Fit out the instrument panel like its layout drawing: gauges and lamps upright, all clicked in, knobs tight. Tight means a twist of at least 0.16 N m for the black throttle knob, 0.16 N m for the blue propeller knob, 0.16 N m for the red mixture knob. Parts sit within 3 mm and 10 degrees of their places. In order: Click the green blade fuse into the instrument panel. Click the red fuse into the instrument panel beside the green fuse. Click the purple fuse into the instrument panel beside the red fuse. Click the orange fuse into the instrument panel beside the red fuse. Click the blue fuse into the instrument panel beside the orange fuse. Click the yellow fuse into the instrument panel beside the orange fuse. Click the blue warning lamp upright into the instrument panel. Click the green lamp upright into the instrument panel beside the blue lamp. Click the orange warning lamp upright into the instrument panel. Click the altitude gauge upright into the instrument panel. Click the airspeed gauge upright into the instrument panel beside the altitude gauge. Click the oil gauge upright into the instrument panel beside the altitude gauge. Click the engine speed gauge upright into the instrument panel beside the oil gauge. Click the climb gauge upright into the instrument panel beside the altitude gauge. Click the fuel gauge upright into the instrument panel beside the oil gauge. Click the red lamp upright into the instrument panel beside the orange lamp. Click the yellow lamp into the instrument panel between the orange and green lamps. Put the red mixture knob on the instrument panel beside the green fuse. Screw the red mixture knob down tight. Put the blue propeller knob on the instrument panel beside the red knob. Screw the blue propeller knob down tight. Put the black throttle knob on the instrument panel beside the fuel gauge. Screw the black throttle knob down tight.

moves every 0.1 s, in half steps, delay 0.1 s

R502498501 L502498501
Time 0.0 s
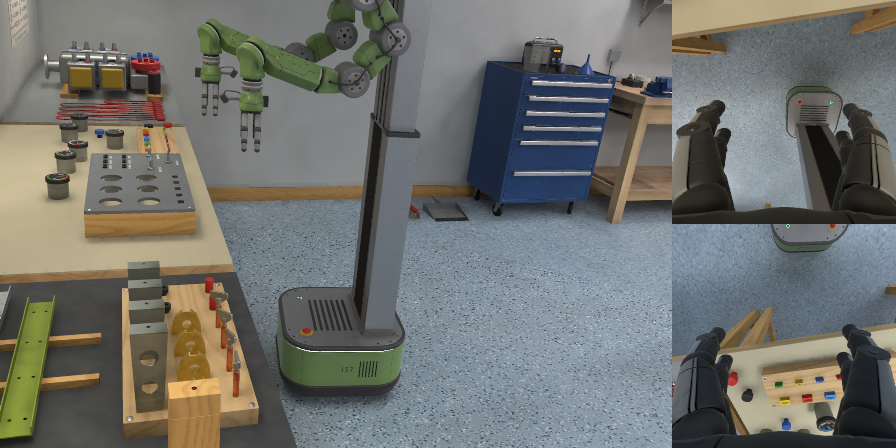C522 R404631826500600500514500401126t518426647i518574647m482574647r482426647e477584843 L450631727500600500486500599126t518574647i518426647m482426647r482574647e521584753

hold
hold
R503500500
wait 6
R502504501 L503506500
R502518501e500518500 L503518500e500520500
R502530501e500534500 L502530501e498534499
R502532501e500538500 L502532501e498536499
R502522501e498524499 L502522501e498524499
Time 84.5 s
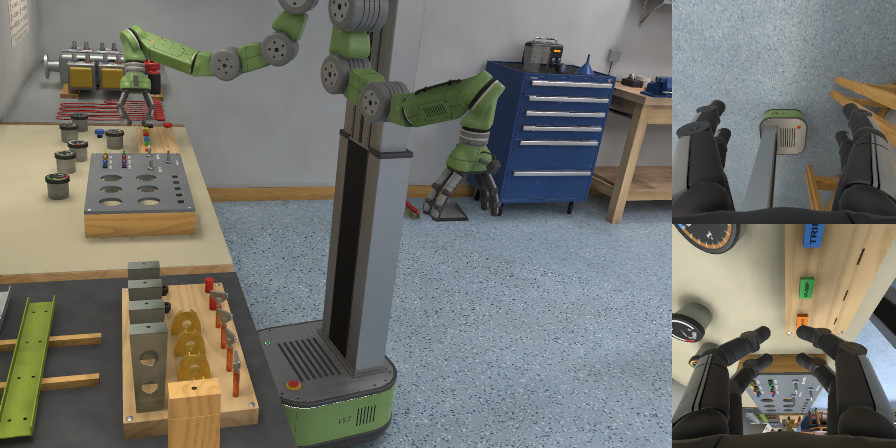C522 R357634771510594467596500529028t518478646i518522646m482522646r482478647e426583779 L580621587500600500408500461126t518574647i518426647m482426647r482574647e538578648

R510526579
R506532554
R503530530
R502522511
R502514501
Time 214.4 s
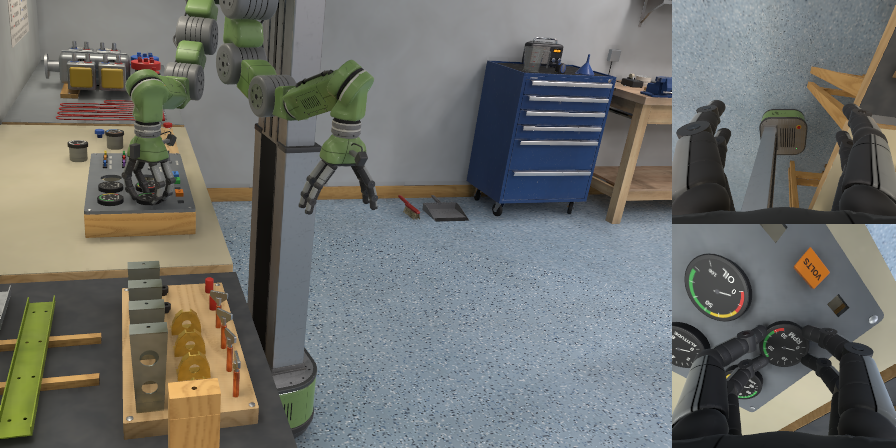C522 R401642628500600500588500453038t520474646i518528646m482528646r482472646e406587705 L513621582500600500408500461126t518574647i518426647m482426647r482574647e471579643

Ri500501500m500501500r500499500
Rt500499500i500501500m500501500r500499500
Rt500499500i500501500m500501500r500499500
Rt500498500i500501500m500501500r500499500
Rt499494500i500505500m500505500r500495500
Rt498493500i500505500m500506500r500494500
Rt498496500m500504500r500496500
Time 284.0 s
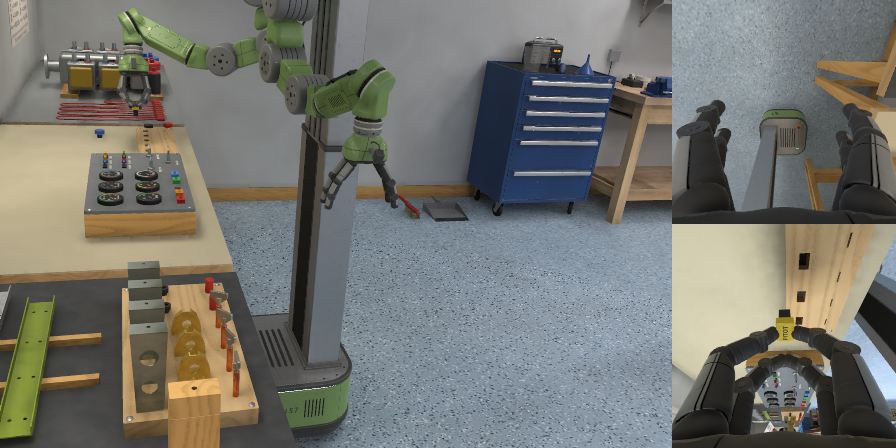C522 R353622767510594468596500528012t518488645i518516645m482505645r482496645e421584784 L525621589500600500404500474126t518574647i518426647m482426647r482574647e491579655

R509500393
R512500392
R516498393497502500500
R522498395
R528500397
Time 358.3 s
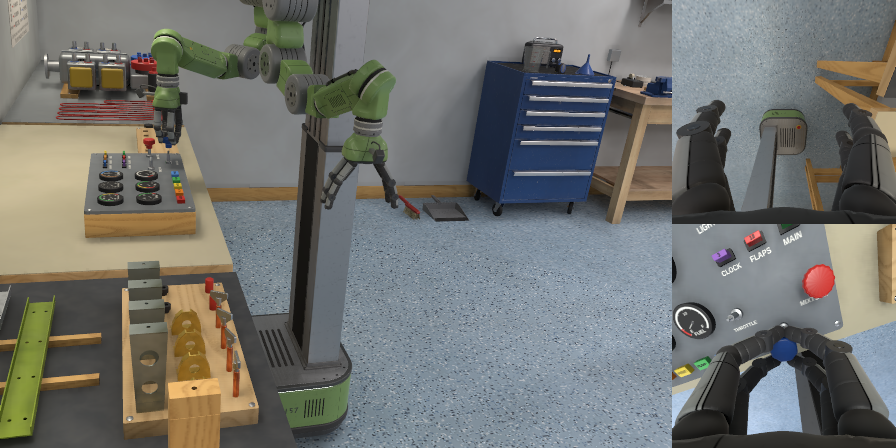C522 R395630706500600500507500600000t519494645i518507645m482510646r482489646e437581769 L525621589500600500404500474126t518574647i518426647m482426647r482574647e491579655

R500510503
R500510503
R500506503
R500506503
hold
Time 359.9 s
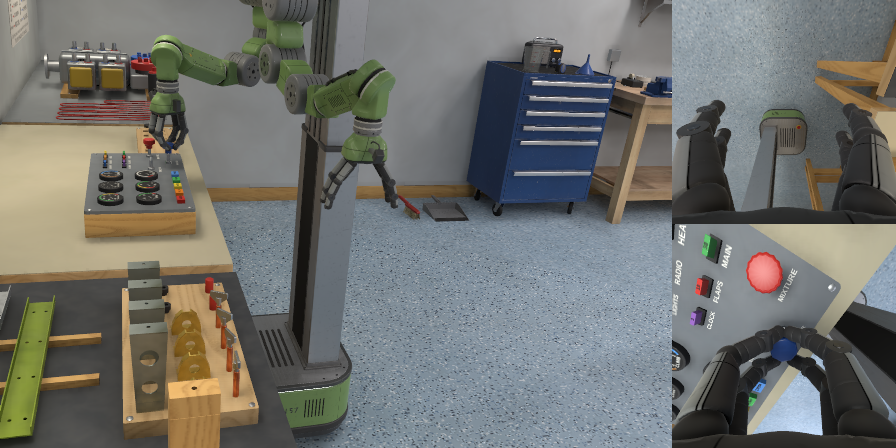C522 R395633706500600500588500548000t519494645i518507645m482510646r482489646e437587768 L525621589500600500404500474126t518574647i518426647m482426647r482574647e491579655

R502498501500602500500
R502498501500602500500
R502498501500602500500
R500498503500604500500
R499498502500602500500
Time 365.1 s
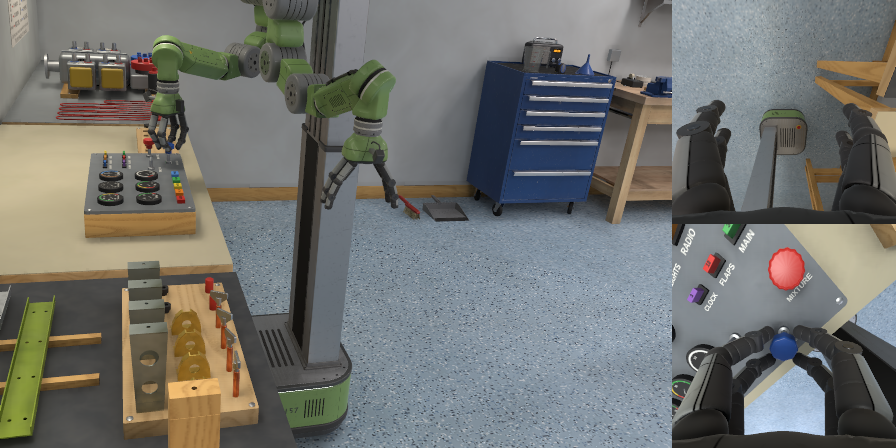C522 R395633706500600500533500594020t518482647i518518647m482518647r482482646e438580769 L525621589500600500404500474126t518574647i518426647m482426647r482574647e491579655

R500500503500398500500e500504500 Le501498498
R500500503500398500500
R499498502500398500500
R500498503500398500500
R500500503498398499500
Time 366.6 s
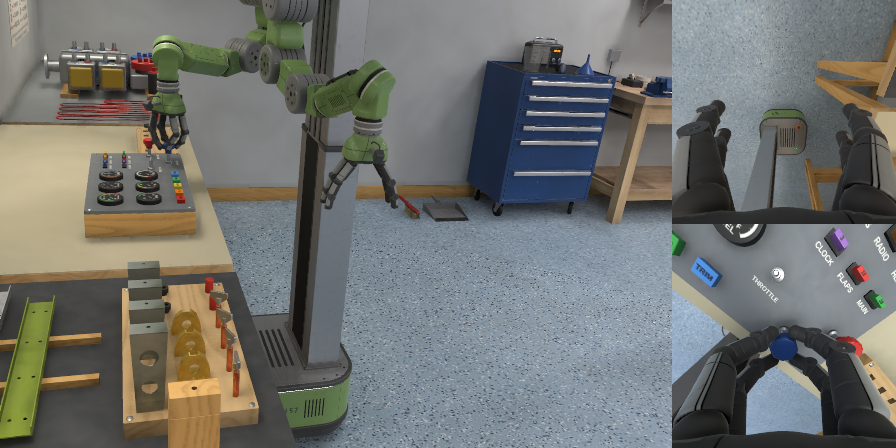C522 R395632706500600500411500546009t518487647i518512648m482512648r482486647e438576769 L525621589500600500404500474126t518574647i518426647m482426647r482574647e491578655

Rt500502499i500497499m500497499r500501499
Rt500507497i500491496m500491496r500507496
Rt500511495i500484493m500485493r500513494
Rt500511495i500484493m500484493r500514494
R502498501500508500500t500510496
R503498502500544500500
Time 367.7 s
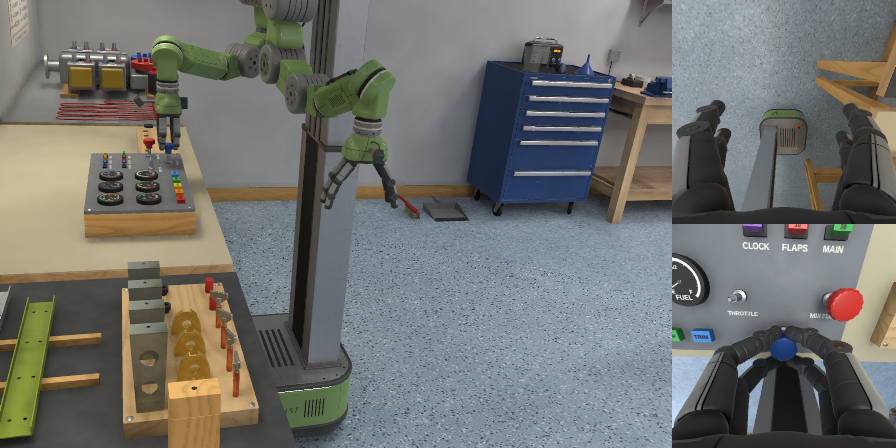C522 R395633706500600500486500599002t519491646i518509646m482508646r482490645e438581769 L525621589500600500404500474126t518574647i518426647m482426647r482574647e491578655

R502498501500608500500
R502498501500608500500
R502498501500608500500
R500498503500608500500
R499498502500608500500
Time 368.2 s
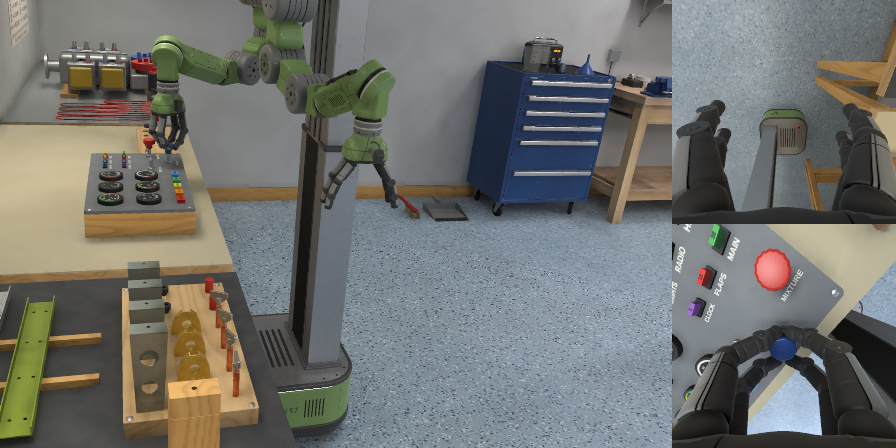C522 R395633706500600500577500564002t519491646i518509646m482508646r482490645e437586768 L525621589500600500404500474126t518574647i518426647m482426647r482574647e491578655

R499498502500608500500
R500498503500608500500
R499498502500608500500
R499498502500608500500
R500498503500608500500
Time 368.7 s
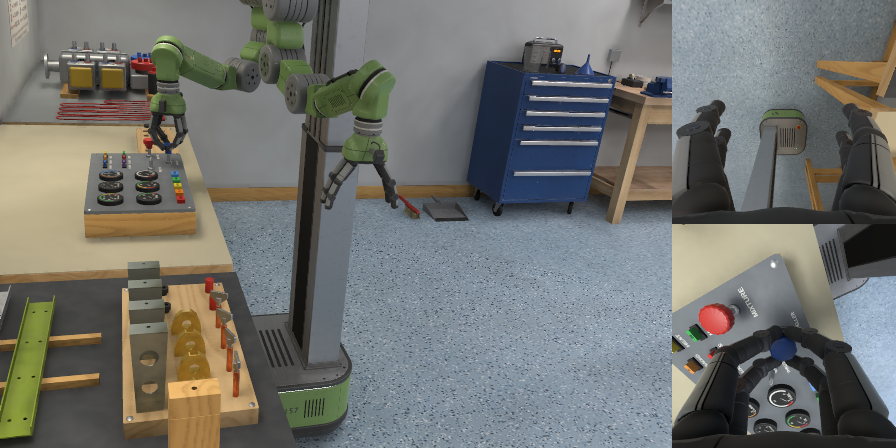C522 R395633706500600500591500458001t519491646i518509646m482508646r482490645e437591767 L525621589500600500404500474126t518574647i518426647m482426647r482574647e491578655

R500498503500606500500
R499498504500608500500e498504499
R499498504500608500500e500496500
R500498503500608500500e500496500
R502498504500608500500
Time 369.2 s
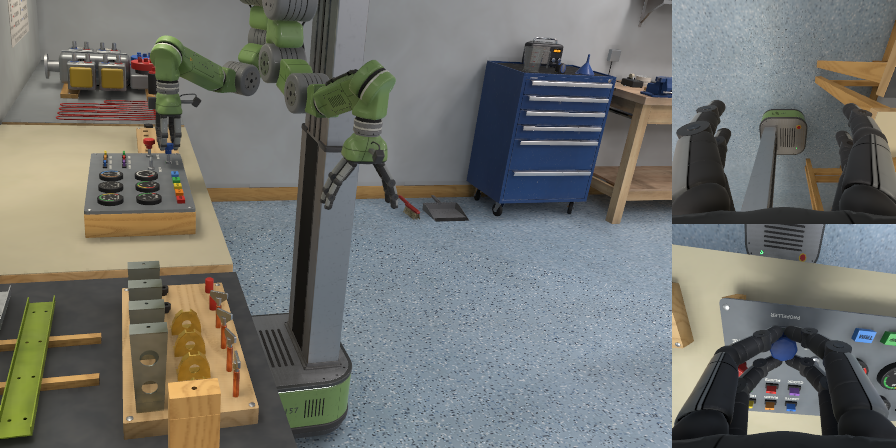C522 R395633705500600500522500402001t519491646i518509646m482508646r482490645e436593767 L525621589500600500404500474126t518574647i518426647m482426647r482574647e491578656

R502498504500608500500e498502499
R502498504500608500500e500498500
R502498504499608502500e500498500
R502498504499608502500e500500500
R502498504500608500500
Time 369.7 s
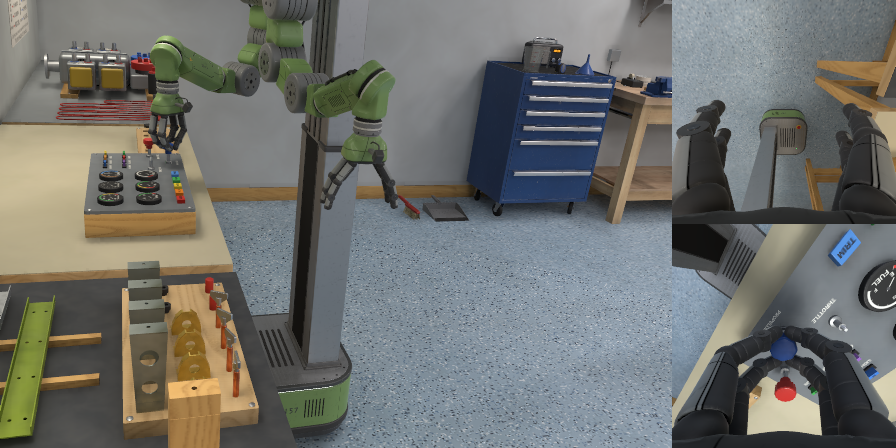C522 R395633706500600500428500430001t519491646i518509646m482508646r482490645e436593767 L524621589500600500404500474126t518574647i518426647m482426647r482574647e491578656

R502498504500608500500
R502498504500600500500
R502498504500562500500
R503498502500522500500
hold
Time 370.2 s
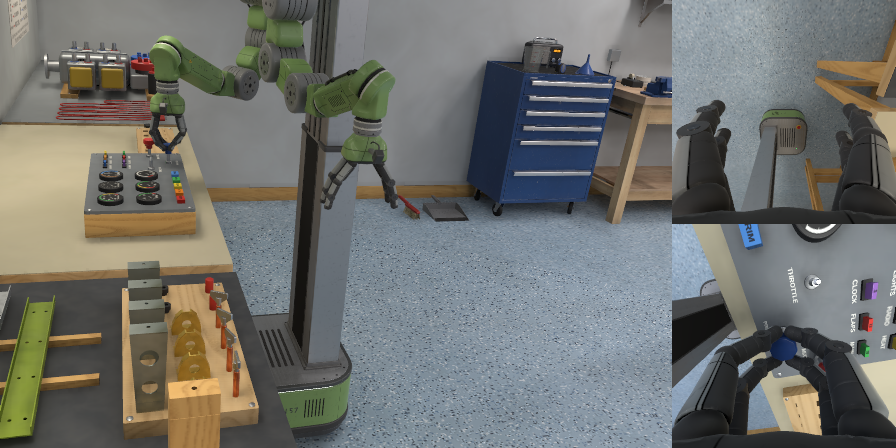C522 R395633706500600500400500492001t519491646i518509646m482508646r482490645e436596766 L524621589500600500404500474126t518574647i518426647m482426647r482574647e491578656

hold
Rm500484493r500514495
Rt499505497i500490495m500490495r500509496
Rt499497500i500501499m500501499r500499500
Rt499491501i500508500m500509500r500492501
Rt499491501i500509500m500509500r500492501
R500500503t499492501i500509501m500509501r500491501
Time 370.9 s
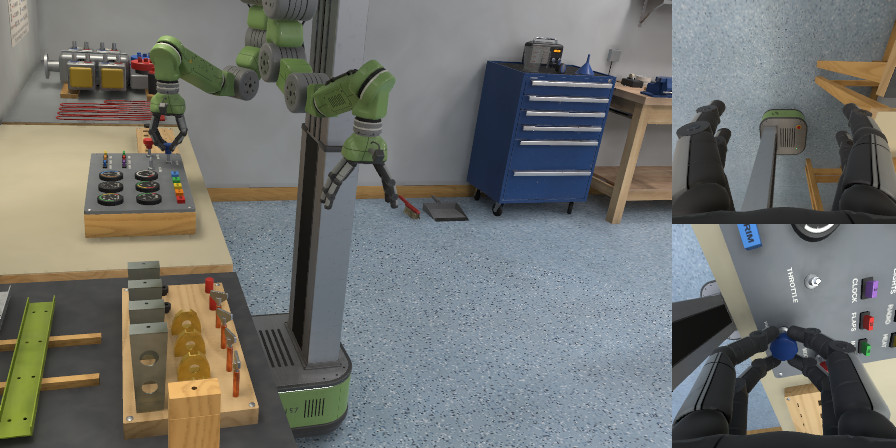C522 R395633706500600500400500492015t518484647i518515646m482515646r482485646e436596766 L525621589500600500404500474126t518574647i518426647m482426647r482574647e491578656

Rt500498500i500505501m500505501r500496501
Ri500501500m500501500r500499500
R500498503500492500500i500499500m500499500r500501500
R500498503500456500500
R500500503500416500500
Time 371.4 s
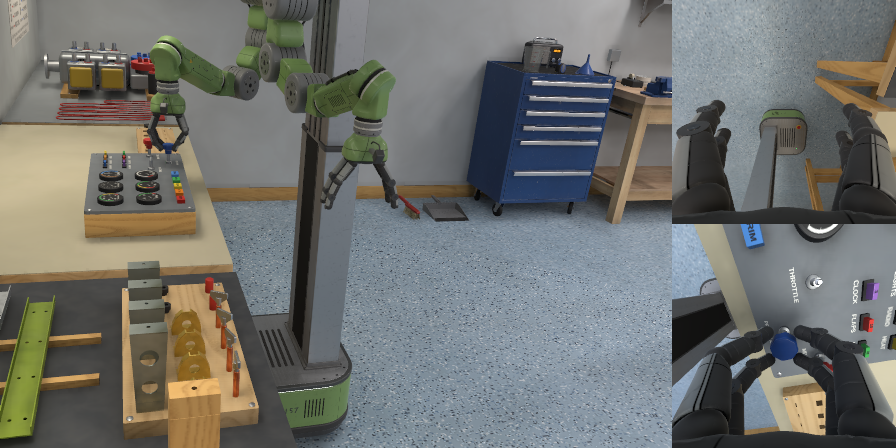C522 R395633706500600500402500478021t518481647i518518647m482518646r482481647e436596766 L525621589500600500404500474126t518574647i518426647m482426647r482574647e491578656

R500500503498396499500
R500500503498392499500
R502498501499394502500
R502498501499394502500
R500498503500392500500
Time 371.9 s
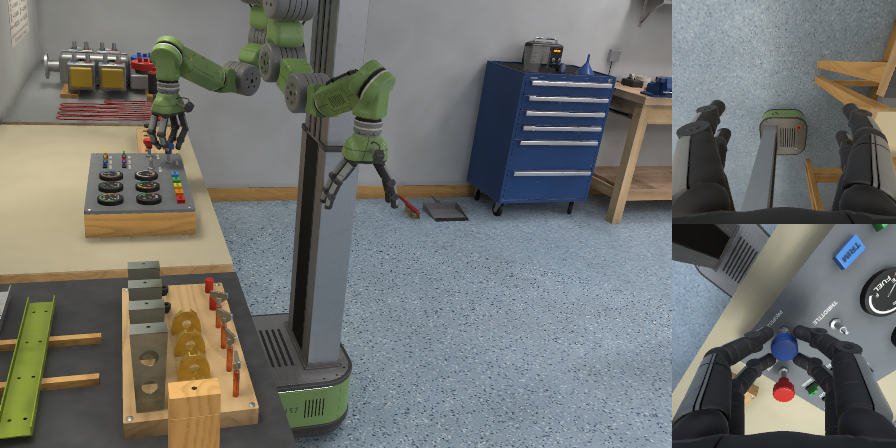C522 R395633706500600500466500406021t518482647i518518647m482518646r482482647e436592767 L525621589500600500404500474126t518574647i518426647m482426647r482574647e491578656

R500500503500394500500
R499500502500394500500
R499498502500394500500
R500498503500392500500
R500500503500392500500
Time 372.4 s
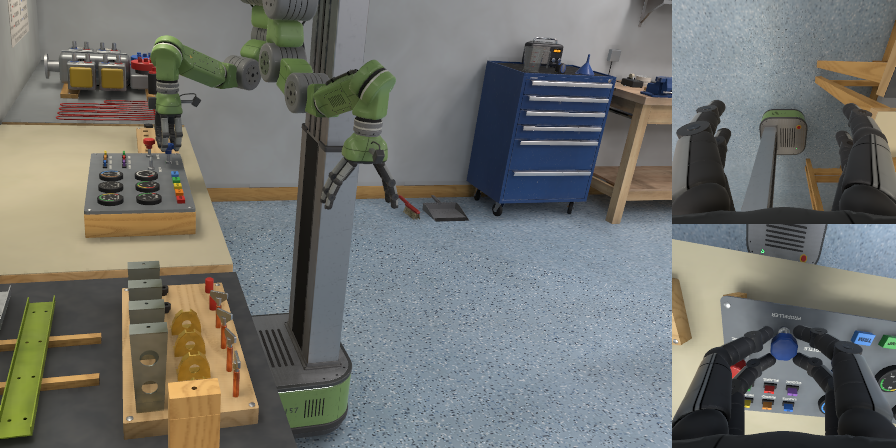C522 R395633706500600500562500421021t518482647i518518647m482518646r482482647e437588768 L525621589500600500404500474126t518574647i518426647m482426647r482574647e491578655

R502500501500394500500
R500500503499394502500
R500500503499392502500
R500498503500394500500
R502498501500394500500
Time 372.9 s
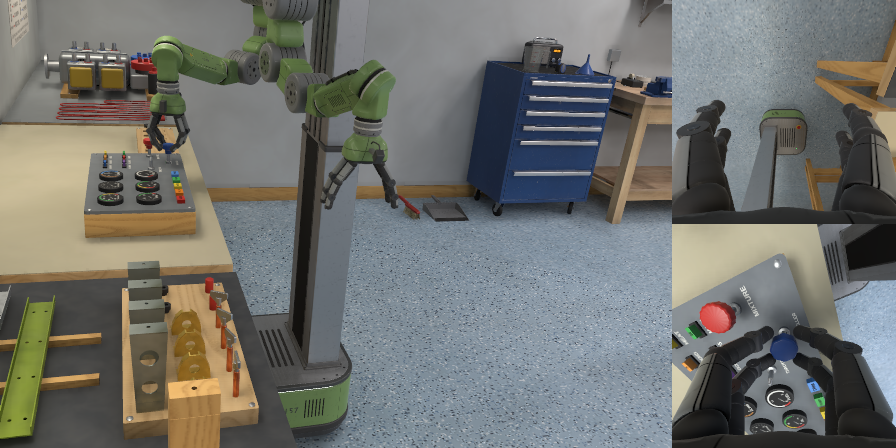C522 R395633706500600500598500521021t518482647i518518647m482518646r482482647e437584769 L525621589500600500404500474126t518574647i518426647m482426647r482574647e491578656

R500500503500394500500
R500500503500394500500
R500498503500392500500
R502498501500392500500e502494501
R500500503499394502500
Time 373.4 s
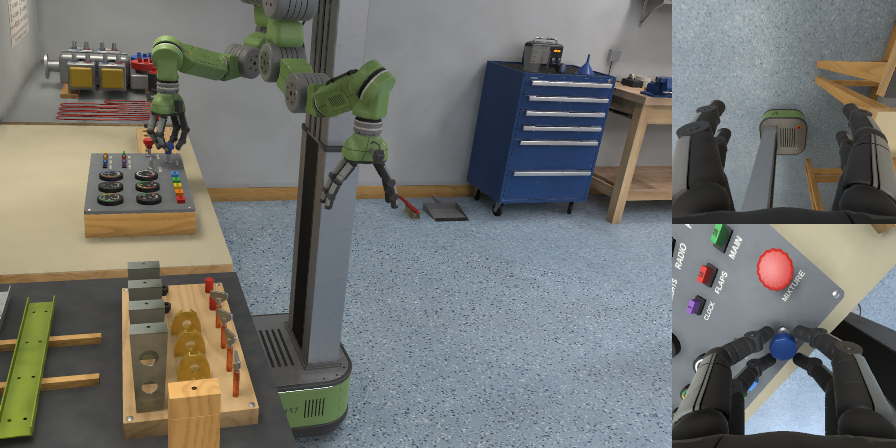C522 R395633706500600500534500594021t518482647i518518647m482518646r482482647e438580769 L525621589500600500404500474126t518574647i518426647m482426647r482574647e491578655

R500500503498394499500e502500501
R500498503500394500500
R499498502500394500500
R499500502500392500500
R500500503500392500500
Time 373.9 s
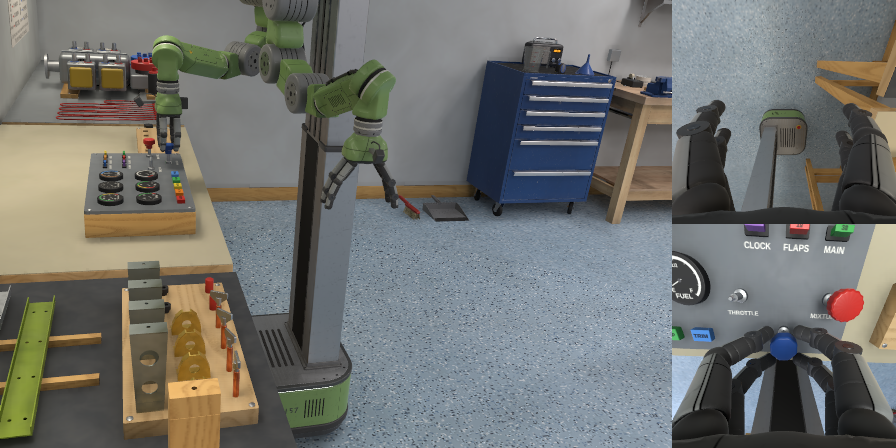C522 R395633706500600500438500578021t518482647i518518647m482518646r482482647e438577769 L525621589500600500404500474126t518574647i518426647m482426647r482574647e491578655

R500498503500400500500
R502498501498438499500
hold
hold
Rt500503500i500497500m500498500r500503500
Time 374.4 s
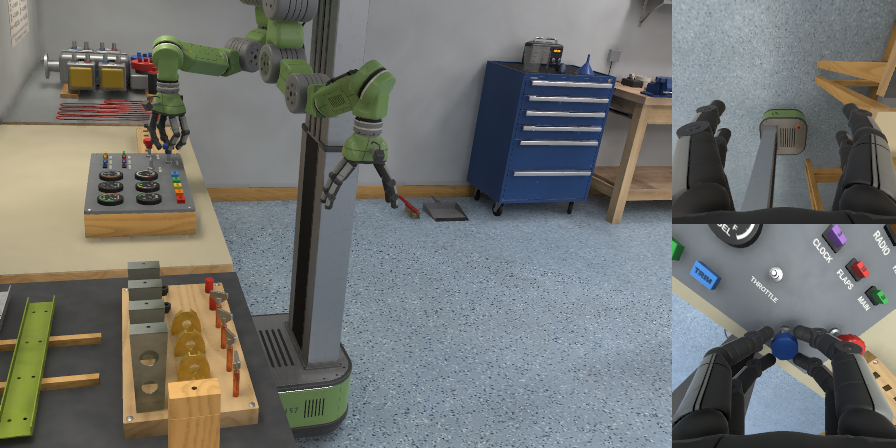C522 R395633706500600500413500550019t518482647i518518647m482518646r482482647e438575769 L525621589500600500404500474126t518574647i518426647m482426647r482574647e491578655

R500500503500500500500t500505500i500495500m500495500r500505500
Rt500505500i500495500r500505500
Rt500505500i500495500m500495500r500505500
Rt500505500i500499500m500495500r500505500
Rt500500499m500495500r500505500
Rt500502499i500495498m500497499r500503499
Rt500507497i500488495m500492496r500508496
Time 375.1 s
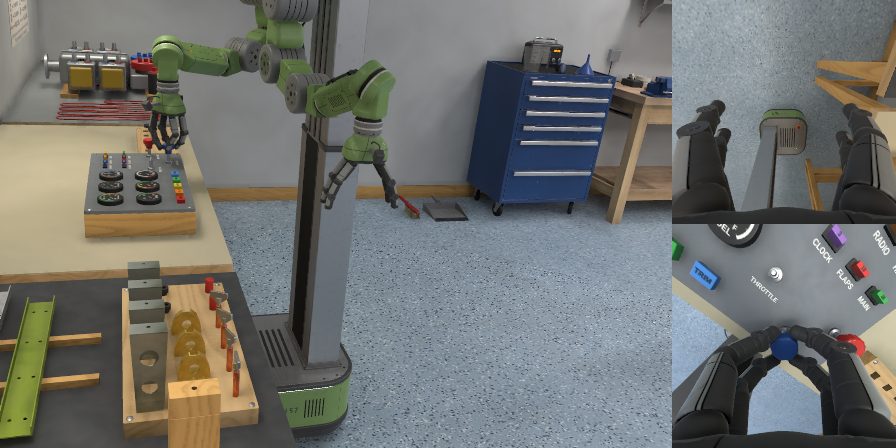C522 R395633706500600500413500550011t518487647i518514647m482512647r482489647e438575769 L525621589500600500404500474126t518574647i518426647m482426647r482574647e491578655

R499500502500508500500t500510496i500485494m500489494r500511494
R499500502500546500500i500487495
R500498503499586502500t500507497
R500498503499604502500t499507497i500488495m500490496r500510496
R500498503500608500500t499509497i500487495m500489496r500512495
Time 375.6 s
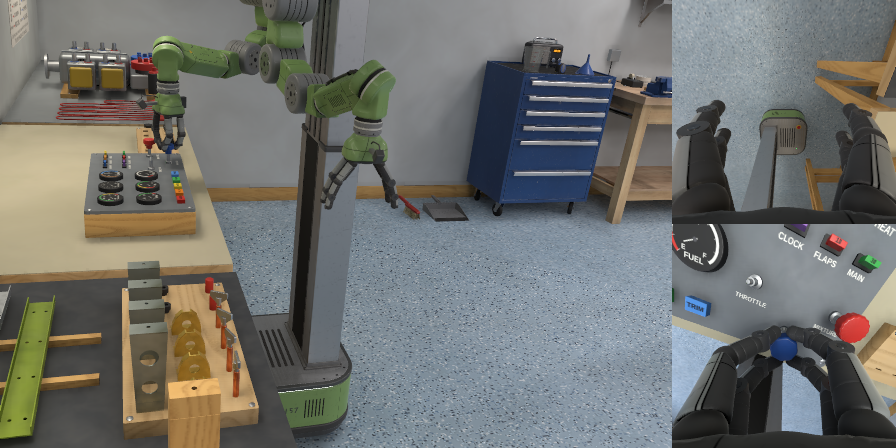C522 R395633706500600500451500587005t519490646i518511646m482509645r482491646e438578770 L525621589500600500404500474126t518574647i518426647m482426647r482574647e491578655

R500498503500608500500t499510496i500485494m500487495r500513494
R502498501500608500500i500485493m500487494r500515493
R500498503500608500500t499511495i500484493m500486494
R500498503500608500500
R500498503500608500500
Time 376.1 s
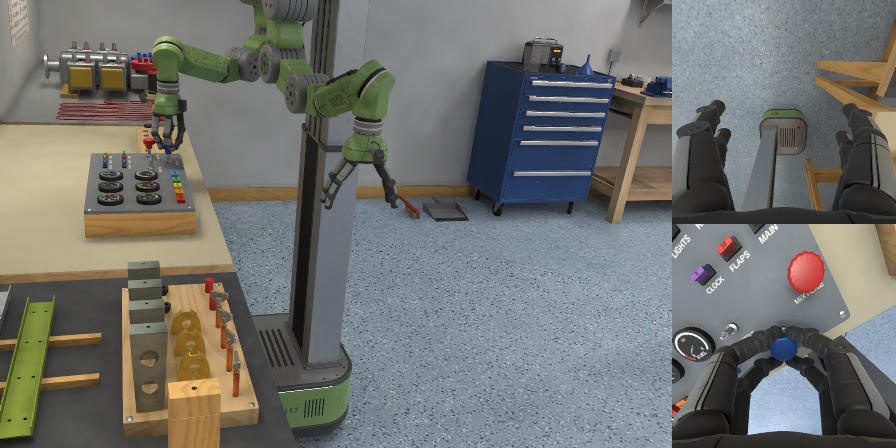C522 R395633706500600500549500587003t519490646i518510646m482508645r482491646e438584769 L525621589500600500404500474126t518574647i518426647m482426647r482574647e491578655

R500498503500608500500
R500498503500608500500
R500498503500608500500
R500498503500608500500
R500498503500608500500
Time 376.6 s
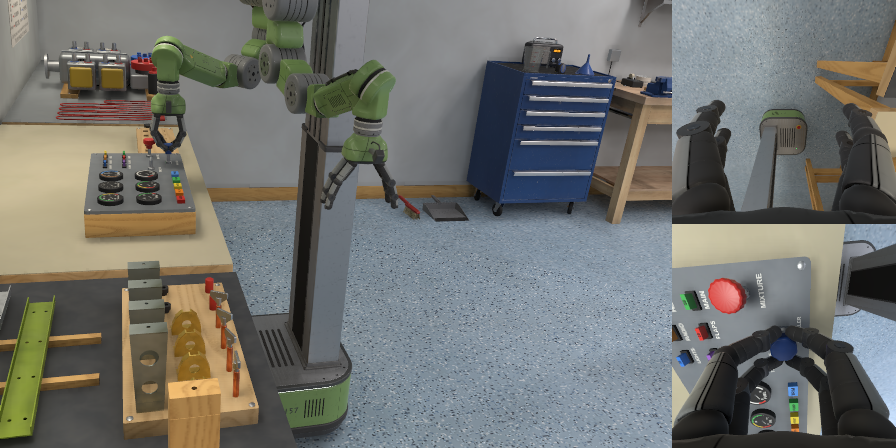C522 R395633706500600500600500504003t519491646i518510646m482508646r482491646e437589768 L525621589500600500404500474126t518574647i518426647m482426647r482574647e491578655

R500498503498608499500
R500498503498608499500
R500498503500608500500
R500498503500608500500
R502498504500606500500e497502498
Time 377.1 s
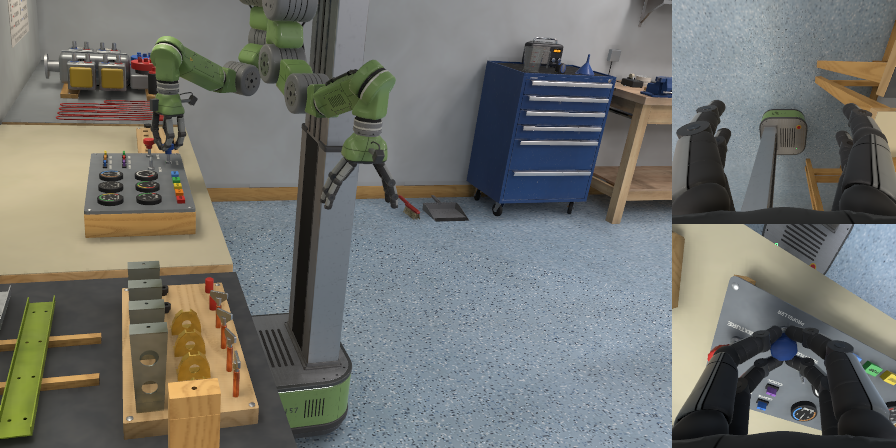C522 R395633706500600500546500411003t519491646i518510646m482508646r482491646e436594767 L525621589500600500404500474126t518574647i518426647m482426647r482574647e491578655

R502498504500606500500e498494499
R502498504500608500500e498498499
R502496504500608500500e498500499
R502498504500608500500e498498499
R502498504500608500500e498498499
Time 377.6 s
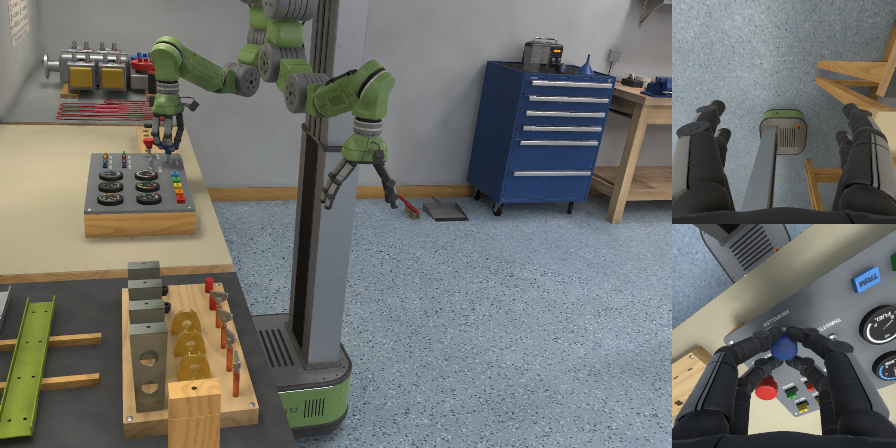C522 R395633706500600500449500414003t519491646i518510646m482508646r482492646e436594767 L524621589500600500404500474126t518574647i518426647m482426647r482574647e491578656

R502496504500608500500e498500499
R500496503499608502500
R502498501499608502500
R502496501500600500500e496510495
R500496503500562500500
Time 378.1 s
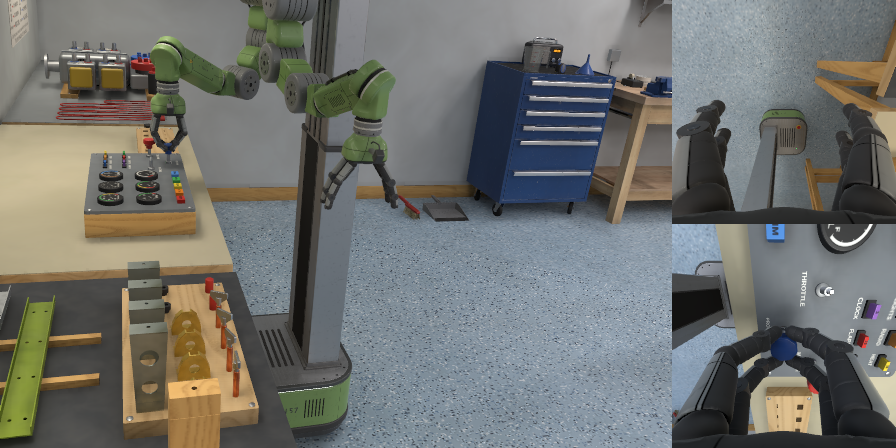C522 R395633706500600500401500486003t519491646i518510646m482508646r482492646e436596766 L525621589500600500404500474126t518574647i518426647m482426647r482574647e491578656

R502498501500522500500
Rt499509496i500487494m500489494r500512494
Rt499508497i500488495m500490496r500511496
Rm500489495r500511495
Rt499504498i500492496m500494497r500507497
Rt499497499i500501499m500503499r500498499
Rt499492500i500507500m500508500r500492500
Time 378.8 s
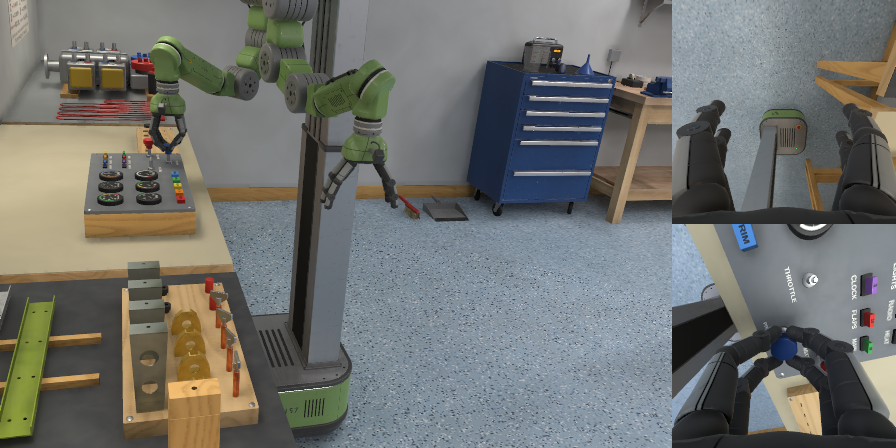C522 R395633706500600500400500496007t519489646i518511646m482510645r482490646e435596766 L525621589500600500404500474126t518574647i518426647m482426647r482574647e491578655

Rt500492501i500508501m500509501r500491501
Rt500493501i500508501m500509502r500491501
R500500503500494500500t500497500i500503500m500504501r500495501
R499500504500456500500t500499500m500501500r500499500
R499500504500414500500t500501500m500499500
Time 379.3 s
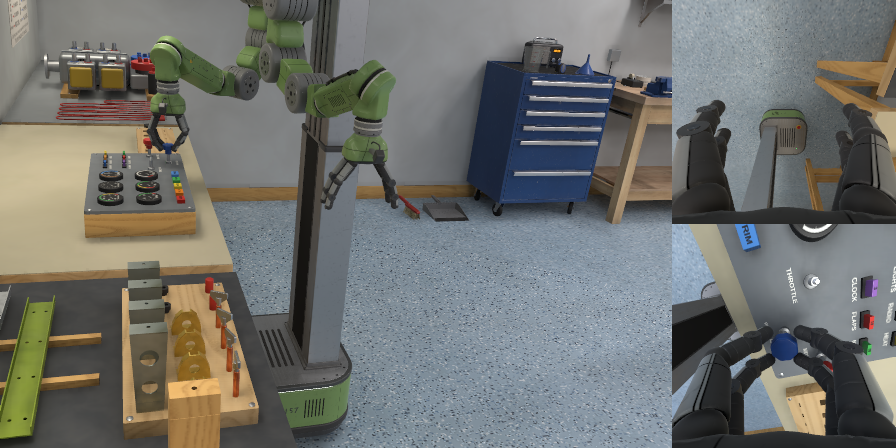C522 R395633706500600500402500482022t518481646i518519646m482519647r482481647e436596766 L525621589500600500404500474126t518574647i518426647m482426647r482574647e491578656

R500500503498396499500
R502500501498392499500r500501500
R502500501500392500500
R500500503500392500500
R500498503500392500500
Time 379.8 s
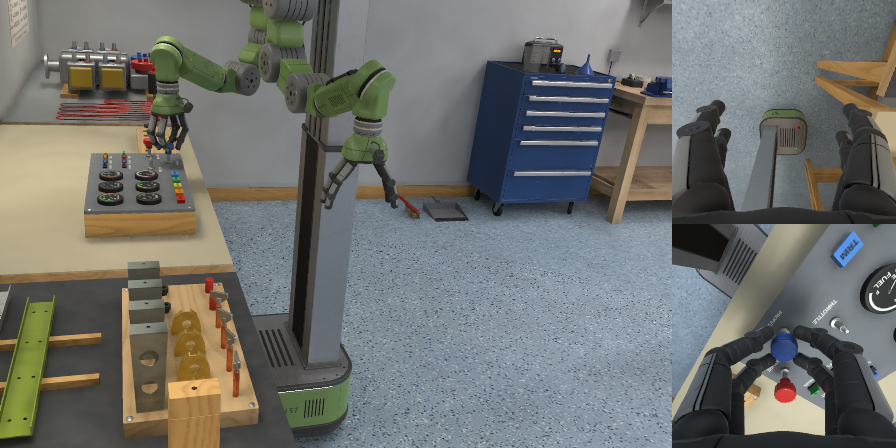C522 R395633706500600500463500407020t518482646i518518646m482518647r482482647e436592767 L525621589500600500404500474126t518574647i518426647m482426647r482574647e491578655

R500498503500392500500
R500500503500394500500
R500500503499392502500
R500500503500392500500
R502498501500392500500
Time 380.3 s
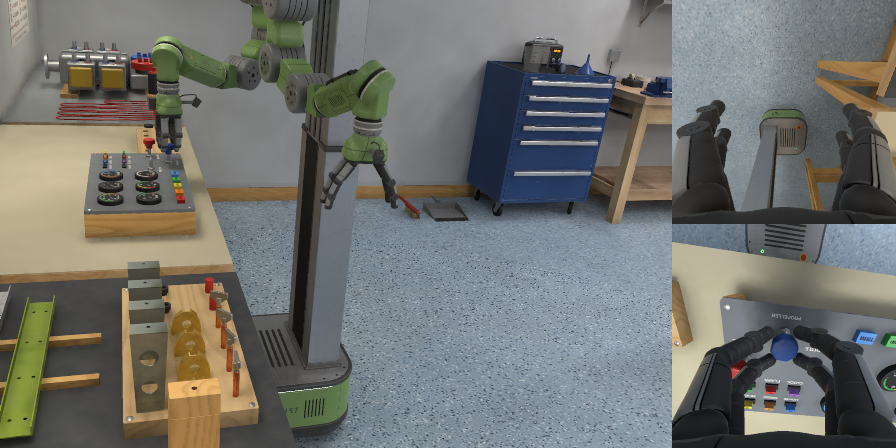C522 R395633706500600500560500420020t518482646i518518646m482518647r482482647e437588768 L525621589500600500404500474126t518574647i518426647m482426647r482574647e491578655

R502498501500394500500
R499498502500394500500
R500500503500392500500
R500500503500392500500
R500500503500392500500
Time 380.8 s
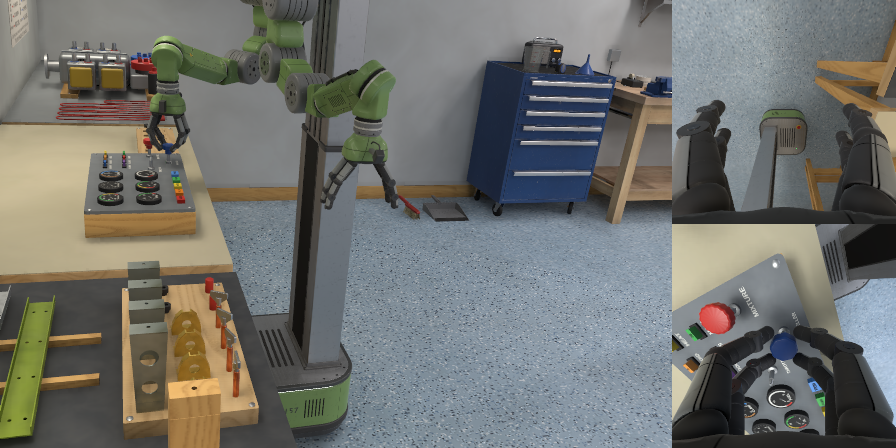C522 R395633706500600500600500509020t518482646i518518646m482518647r482482647e437583769 L525621589500600500404500474126t518574647i518426647m482426647r482574647e491578655

R500498503500392500500
R500500503500392500500
R500500503500392500500
R502498501498392499500e502492501
R500498503498392499500e502500501
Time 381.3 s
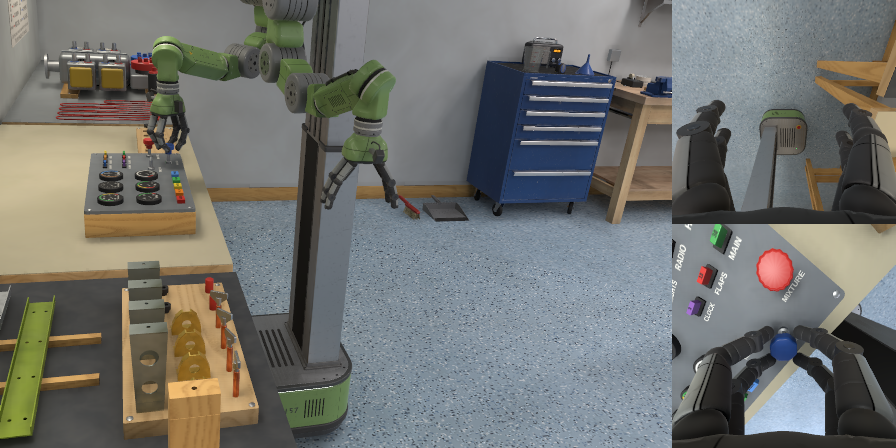C522 R395633706500600500544500590020t518482646i518518646m482518647r482482647e438580769 L525621589500600500404500474126t518574647i518426647m482426647r482574647e491578655

R500500503499392502500e500504500
R500500503499394502500
R500500503500394500500e498504499 Le501498498
R499498502500392500500
R499498502500392500500
